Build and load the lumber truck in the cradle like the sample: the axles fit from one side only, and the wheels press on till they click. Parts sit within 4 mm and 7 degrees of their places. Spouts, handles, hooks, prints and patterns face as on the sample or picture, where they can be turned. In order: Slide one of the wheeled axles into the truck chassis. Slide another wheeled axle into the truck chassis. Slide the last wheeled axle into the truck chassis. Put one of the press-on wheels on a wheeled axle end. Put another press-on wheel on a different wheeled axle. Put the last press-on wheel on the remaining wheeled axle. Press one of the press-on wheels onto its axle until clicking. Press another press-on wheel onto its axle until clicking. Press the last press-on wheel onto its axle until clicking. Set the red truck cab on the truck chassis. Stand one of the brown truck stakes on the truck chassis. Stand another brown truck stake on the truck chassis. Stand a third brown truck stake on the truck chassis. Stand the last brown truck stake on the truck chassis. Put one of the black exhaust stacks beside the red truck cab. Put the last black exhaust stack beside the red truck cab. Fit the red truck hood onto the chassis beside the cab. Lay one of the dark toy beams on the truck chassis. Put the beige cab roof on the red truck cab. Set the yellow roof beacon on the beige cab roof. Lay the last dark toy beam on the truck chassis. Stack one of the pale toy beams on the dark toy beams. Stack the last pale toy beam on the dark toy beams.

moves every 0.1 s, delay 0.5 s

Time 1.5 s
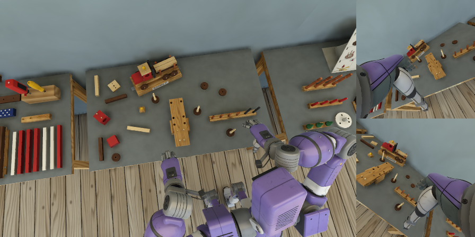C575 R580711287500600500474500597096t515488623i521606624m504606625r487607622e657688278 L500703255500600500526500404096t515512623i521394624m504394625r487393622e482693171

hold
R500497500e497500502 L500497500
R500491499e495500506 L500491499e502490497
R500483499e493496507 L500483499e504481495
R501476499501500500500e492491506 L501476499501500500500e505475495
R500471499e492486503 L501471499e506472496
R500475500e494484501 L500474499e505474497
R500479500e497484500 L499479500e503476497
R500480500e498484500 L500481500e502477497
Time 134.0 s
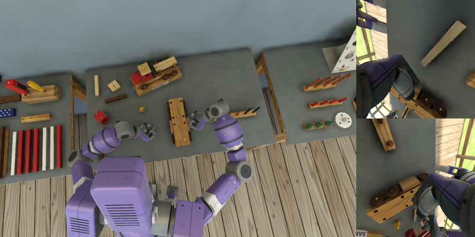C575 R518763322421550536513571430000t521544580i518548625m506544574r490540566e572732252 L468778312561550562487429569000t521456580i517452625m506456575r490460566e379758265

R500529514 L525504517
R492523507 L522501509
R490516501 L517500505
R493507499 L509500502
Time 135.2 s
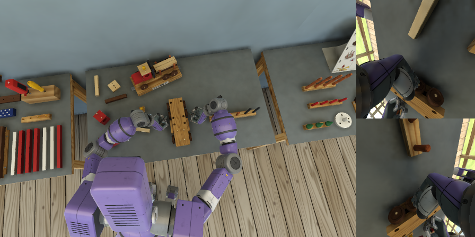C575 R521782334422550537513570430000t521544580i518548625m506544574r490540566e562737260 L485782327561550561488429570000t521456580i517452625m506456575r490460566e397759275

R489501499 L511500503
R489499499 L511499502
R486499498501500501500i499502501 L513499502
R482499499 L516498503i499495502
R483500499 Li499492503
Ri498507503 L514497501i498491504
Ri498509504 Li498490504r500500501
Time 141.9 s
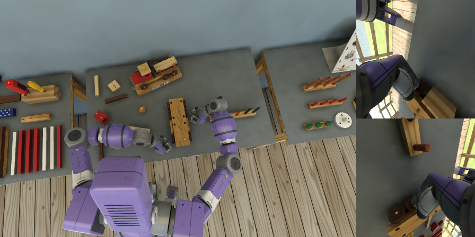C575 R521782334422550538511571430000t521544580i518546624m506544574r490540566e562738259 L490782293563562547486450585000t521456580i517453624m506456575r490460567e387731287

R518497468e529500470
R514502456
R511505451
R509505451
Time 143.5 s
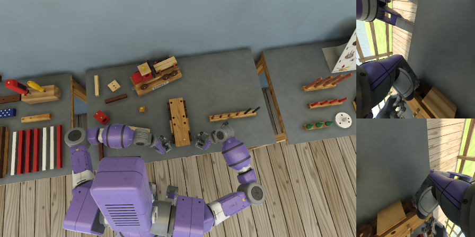C575 R527782298422550538512571430000t521544580i518546624m506544574r490540566e584736228 L490782293563562547486450585000t521456580i517453624m506456575r490460567e387731287

R496500499 L504500501500501500500
R491500497500501501500 L509501502500502500500
R489501497 L511501502
R490500498i500502501 L510500501
R486500498i499506502 L513498502501500499500
R483500497i498507502 L515498503i499497501
Ri498508503 L515497504i499493502
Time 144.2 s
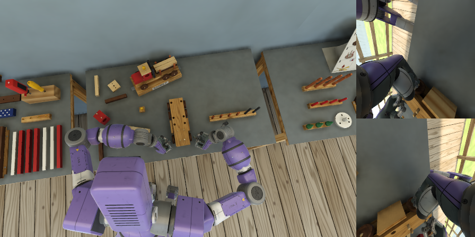C575 R525782298422550538511571430000t521544580i518546624m506544574r490540566e584736228 L492782293564562546487450586000t521456580i517453624m506456575r490460567e388732288

R483501499500498502500i498510503 Li498491503
Ri497512504 Li498490504
R484501500i497514505 L513496504i498489504
R490501500i497515505 L508496503i497489504
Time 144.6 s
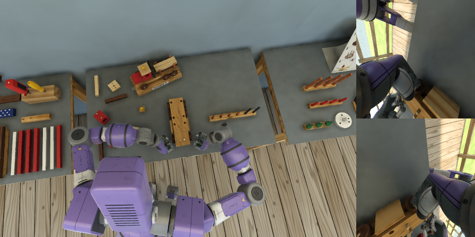C575 R525782297423551540511571430000t521543580i519541622m506544574r490540566e584736227 L493783292563563545488450586000t521456580i518458622m506456575r490460567e391732288

R496501501i497516505 L501496503
R502502502i496517505 L495498501i497487504
R506501502 L492499499i497488504
R507501501i498510503 L493500499i497491502
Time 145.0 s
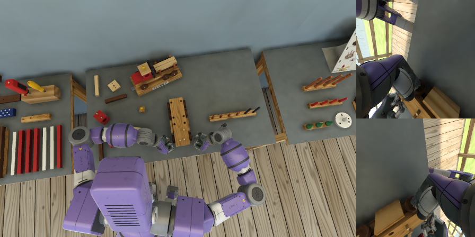C575 R525782297424551540510571430000t521543581i519539621m506544574r490540566e584736227 L493783292562563546488450586000t521456580i519459622m506456575r490460567e391732288

Ri500499500 Li500503499
R501500500i501495499 L499500500i501507498
Ri501493498
Li500501500
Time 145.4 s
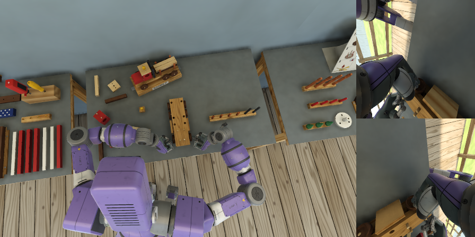C575 R525782298422549539510571430000t521544581i517550625m506544574r490540566e584736227 L492782293564561546487450585000t521456580i517448626m506456575r490460567e388732287

hold
R502499500 L499499500
R513492502 L492495499
R524485504501497499500 L484490498
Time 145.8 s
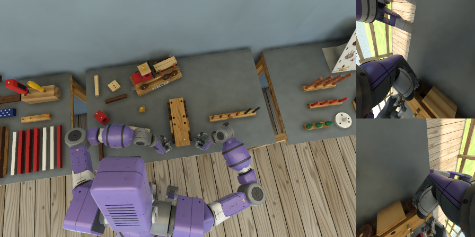C575 R527782298422550538511571430000t521544580i517549625m506544574r490540566e584736227 L490782293564561546487450585000t521456580i517453624m506456575r490460567e387732287

R526482504505490497500 L478487497
R522484503509482495500e502489505 L478487497
R520485503511477493500 L481488497
R518487502512477493500 L487492498
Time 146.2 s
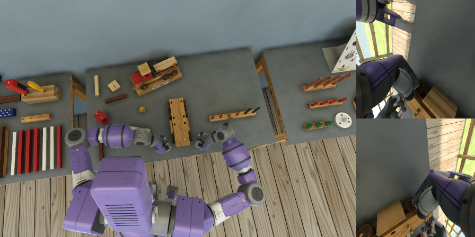C575 R527782298422550538511571430000t521544580i517548625m506544574r490540566e585735227 L490782293564561546487450585000t521456580i517452624m506456575r490460567e385731286

R516487502512477493500 L493496499
R517486502512476493500
R516486503512476492500
R515487503512477493500
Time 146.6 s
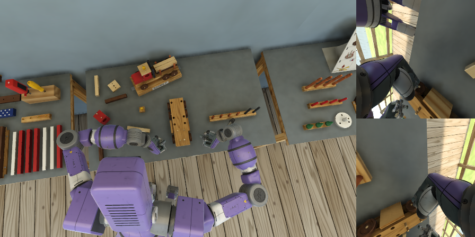C575 R539774299418551526530577443000t521544580i517548625m506544574r490540566e586731228 L481776291564561546487450585000t521456580i517452625m506456575r490460567e377727282

R516485502512477493500
R516485502512477493500
R515486502512476493500
R515486502512476493500
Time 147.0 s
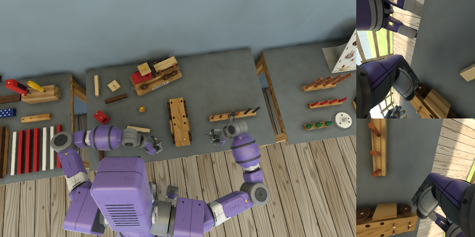C575 R545769299417555509550580467000t521544580i517548625m506544574r490540566e586728230 L479775291564561546487450585000t521456580i517452625m506456575r490460567e375727281

R515485502512477493500
R515486501512477493500
R515486501511477493500
R515486501512477493500
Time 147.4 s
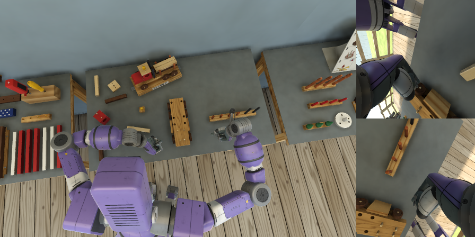C575 R552763300424564490564576505000t521544580i517548625m506544574r490540566e587725230 L479775291564561546487450585000t521456580i517452625m506456575r490460567e375727281

R514486501512477493500
R515486501512476492500e504490490
R514486501511477493500
R515485500512477493500
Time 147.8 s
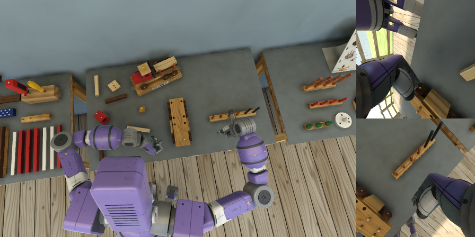C575 R558758300435573480565568535000t521544580i517548625m506544574r490540566e588722228 L479775291564561546487450585000t521456580i517452625m506456575r490460567e375727281

R515486500512477493500
R515486500512476493500
R514486500511476493500
R514486499511477493500
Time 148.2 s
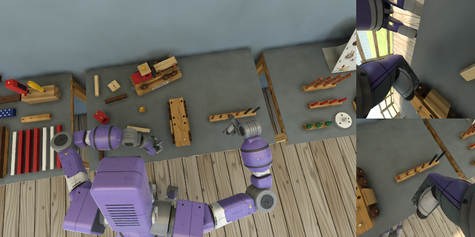C575 R566751300453584473551550569000t521544580i517548625m506544574r490540566e589719224 L479775291564561546487450585000t521456580i517452625m506456575r490460567e375727281

R514486499512477493500
R515487499512477493500
R515486499512476493500
R515487499512476493500
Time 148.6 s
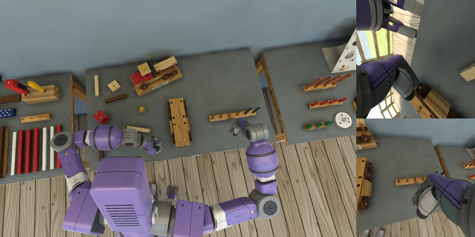C575 R572747300469592475531535589000t521544580i517548625m506544574r490540566e591716219 L479775291564561546487450585000t521456580i517452625m506456575r490460567e375727281

R515487499511478494500
R513489499510480494500
R511491499508484495500
R507494499505489497500
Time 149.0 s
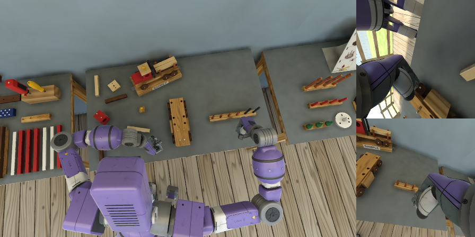C575 R579741301486598484502517599000t521544580i517548625m506544574r490540566e592714214 L479775291564561546487450585000t521456580i517452625m506456575r490460567e375727281

R504497499503494498500
R502499500501498499500
R500500500
hold
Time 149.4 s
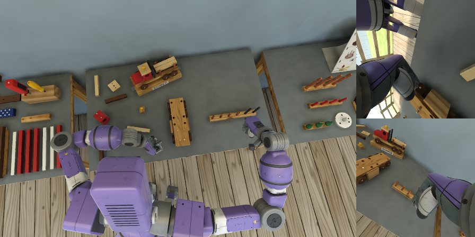C575 R585736301498600497472503596000t521544580i517548625m506544574r490540566e592712211 L479775291564561546487450585000t521456580i517452625m506456575r490460567e375727281

hold
hold
hold
Lt500500502i500497501
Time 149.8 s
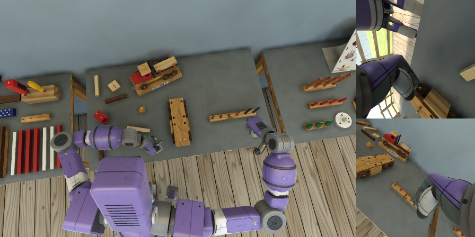C575 R587735301500600500465500594000t521544580i517548625m506544574r490540566e592712210 L479775291564561546487450585000t521456580i517452625m506456575r490460567e375727281

Lt499502518i499483504m499499511
Lt497519538i501467504m499490532
Lt495542540i502452499m499461546
Lt496551523i507460496m501441536
Lt498535506i506473495m501456516
Lt499518498m501473502
Lt499508499
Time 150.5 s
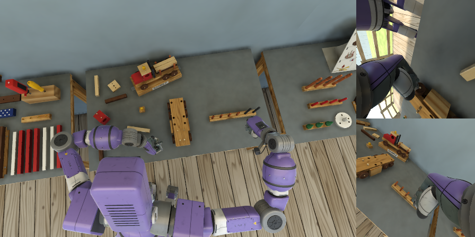C575 R587735301500600500465500594000t521544580i517548625m506544574r490540566e592712210 L479775291564561546487450585000t520459600i517435628m505456589r490460567e375727281

hold
Lt500502500
hold
hold
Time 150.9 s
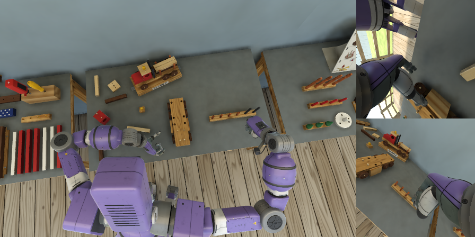C575 R587735301500600500465500594000t521544580i517548625m506544574r490540566e592712210 L479775291564561546487450585094t516508624i523399626m506400625r490460567e375727281

L495499502498494502500t500492502i500499500m500503500
L490498504496486503500t500487501i500505499m500508500
L486497506494480504500t500487501i500509500m500512500
L483496507493476505500t500496500i501509499m500511500e492492497
L482496508492475505500t500497500i501504500m500505500e493491497
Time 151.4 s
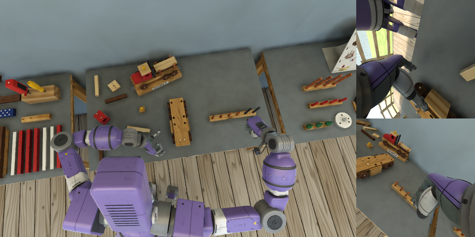C575 R587735301500600500465500594000t521544580i517548625m506544574r490540566e592712210 L479775291564561546487450585096t515512623i523399626m506394625r490460567e375727281

L483497508492475505500t500497500i500499500m500501500r500500499
L483497508492475505500t500491500i500501500m500502500r500500498
L483497508492475506500t500498500i500501500r500500499
R500500500 L482496509492475506500t500502500r500500501
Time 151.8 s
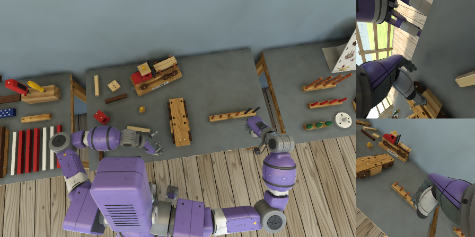C575 R587735301500600500465500594000t521544580i517548625m506544574r490540566e592712210 L473774293547568555467455583078t515499624i523408626m506406625r490460567e372725280

L482496510493475505500r500500501
L483497509493475505500
L483497509492475505500
L483497510492474505500
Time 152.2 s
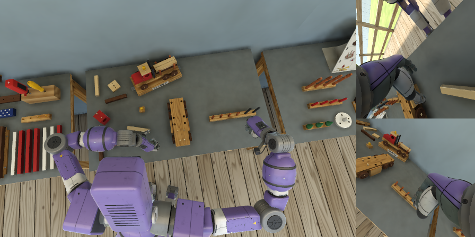C575 R587735301500600500465500594000t521544580i517548625m506544574r490540566e592712210 L465773296524577559445460574071t515494625i524409625m506408625r490460565e370722279

L483497511494475505500e499493501
L483498510495475503500e497493499
L482498510496474502500
L482498509498474500500
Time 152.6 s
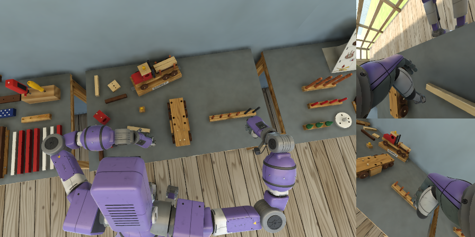C575 R587735301500600500465500594000t521544580i517548625m506544574r490540566e592712210 L456772300494585553422463551073t515497625i524409626m506409625r490460566e369721279

L482497510499473500500
L482498510499473499500
L482498510499473499500
L482498510500473499500
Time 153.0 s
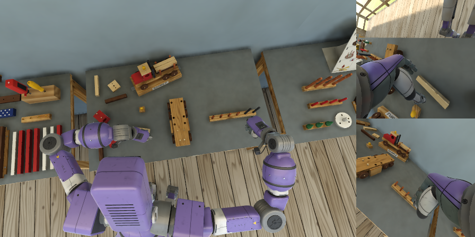C575 R587735301500600500465500594000t521544580i517548625m506544574r490540566e592713211 L449771304475588541411462526073t515497625i524409626m506409625r490460566e368719278

L482497510500473500500
L482498510499474499500
L482498510499474499500e496496496
L481498510500473499500e496495496
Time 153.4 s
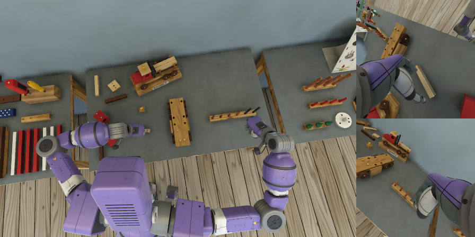C575 R587735301500600500465500594000t521544580i517548625m506544574r490540566e592713211 L440770307462589527408463491073t515497625i524409626m506409625r490460566e365718275

L481497510500474500500
L481498510499474499500
L481497510500474499500
L481498509501474499500
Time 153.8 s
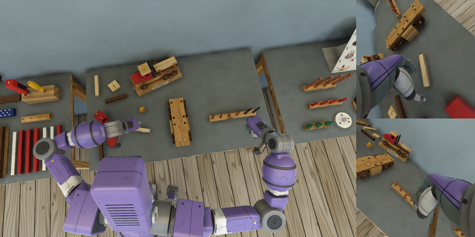C575 R587735301500600500465500594000t521544580i517548625m506544574r490540566e592712210 L431769311456589507420464453073t515497625i524409626m506409625r490460566e363718273

L481498509503474498500
L480497509505474497500
L480497509507475497500
L480497508508475496500
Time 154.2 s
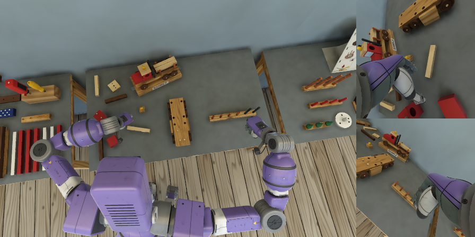C575 R587735301500600500465500594000t521544580i517548625m506544574r490540566e592712210 L424768314457590492440464429073t515497625i524409626m506409625r490460566e361717271

L481498508508475496500
L480498508508474496500e494498492
L481498507508475497500e494496493
L480497507508475496500
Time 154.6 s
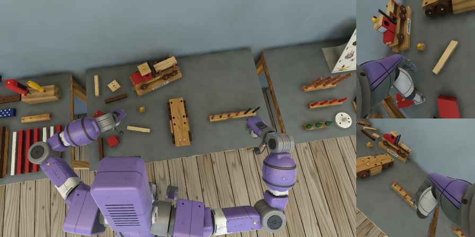C575 R587735301500600500465500594000t521544580i517548625m506544574r490540566e592712210 L416767317465592481469470410073t515497625i524409626m506409625r490460566e358717268

L481497507508475496500
L481498507508475497500
L481498508508475497500
L481498507507475496500
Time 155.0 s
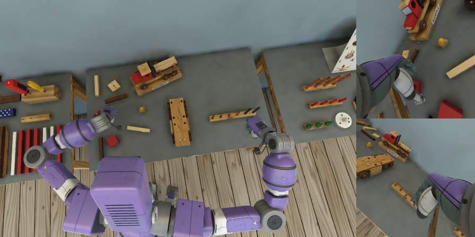C575 R587735301500600500465500594000t521544580i517548625m506544574r490540566e592712210 L408766321479596482507483402073t515497625i524409626m506409625r490460566e356716265

L481498507508475496500
L483498506508477497500
L484498506507479497500
L487499504505483498500
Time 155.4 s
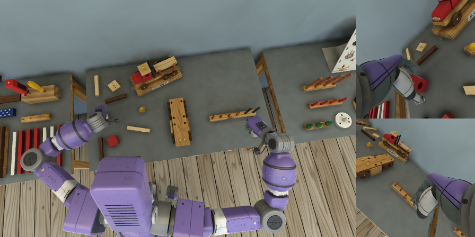C575 R587735301500600500465500594000t521544580i517548625m506544574r490540566e592712210 L401765324488598487538492408073t515497625i524409626m506409625r490460566e354716262

L491499503503488498500
L496499502502494499500
L499499501501498500500
L500500500
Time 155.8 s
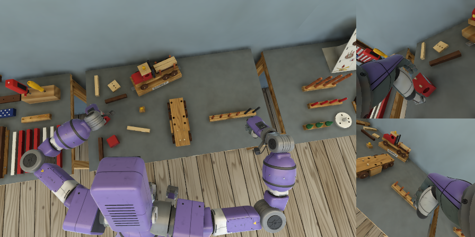C575 R587735301500600500465500594000t521544580i517548625m506544574r490540566e592712210 L394764327497600496567499426073t515497625i524409626m506409625r490460566e353717261

hold
hold
hold
hold
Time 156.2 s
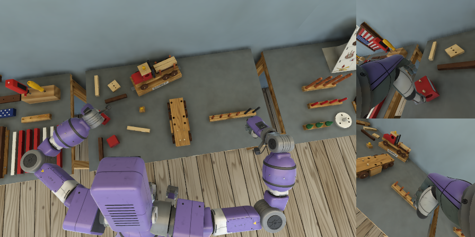C575 R587735301500600500465500594000t521544580i517548625m506544574r490540566e592712210 L390764328500600500577500437073t515497625i524409626m506409625r490460566e354717262

L500509500
L500517499
L500521499e499501499
L499520500500500499500e500502499
L499517500
L500514500
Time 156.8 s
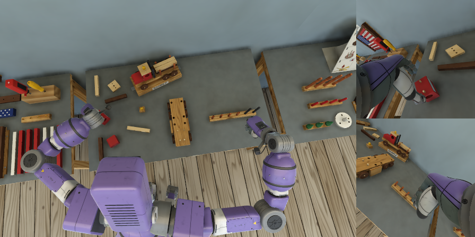C575 R587735301500600500465500594000t521544580i517548625m506544574r490540566e592712210 L391764328499600500577501437073t515497625i524409626m506409625r490460566e354718262

L500509500
hold
hold
hold
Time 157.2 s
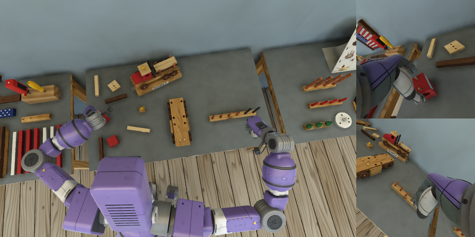C575 R587735301500600500465500594000t521544580i517548625m506544574r490540566e592712210 L390773328500600500577500437073t515497625i524409626m506409625r490460566e354719261

Lt500496500i500504500m500505500
hold
Lt500496500i500504500m500505500
Lt500496500i500504500m500505500
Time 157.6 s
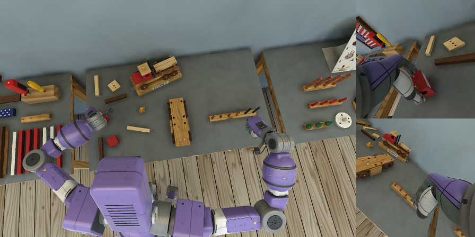C575 R587735301500600500465500594000t521544580i517548625m506544574r490540566e592712210 L390776328500600500577500437073t515497625i524409626m506409625r490460566e354720261

Lt500496500i500505500m500505500
Lt500496500i500505500m500505500
Lt500496500i500505500m500505500
Lt500496500i500505500m501500500
Lt500501500i500505500m500499500
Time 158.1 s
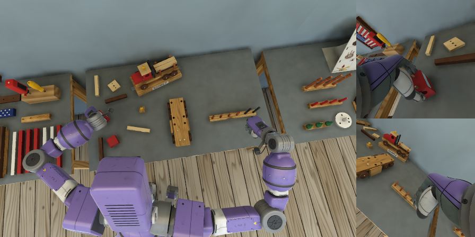C575 R587735301500600500465500594000t521544580i517548625m506544574r490540566e592712210 L390776328500600500577500437061t515492625i524415626m506416625r490460566e354720261

Lt500496500i500502500m500503500
Lt501486499i499505500m500508499r500500498
Lt501476497i499509499m500511498r500500497
L500493500t501476496i499511498m500511497r500500497
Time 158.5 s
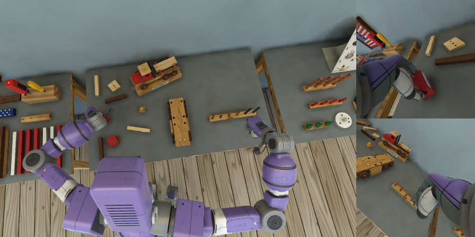C575 R587735301500600500465500594000t521544580i517548625m506544574r490540566e592712210 L390776328500600500577500437056t515490625i524420626m506419625r490460566e354720261

L500480500t501475496i499513498m500513497r500500497
L509472499500505500500r500500497
L523474495500513500500r500500497
L537479494500521500500m499513497r500500497
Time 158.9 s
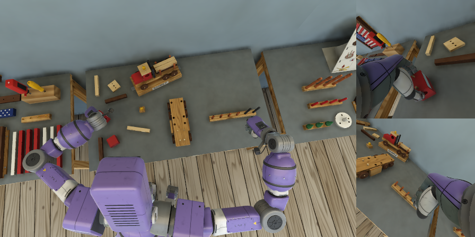C575 R587735301500600500465500594000t521544580i517548625m506544574r490540566e592712210 L390776328500600500577500437053t515489625i524420626m506420625r490460564e354720261

L544486492499525501500
L547490492500526500500t502475496r500499497e507497511
L548491492500527500500
L548491491500528500500
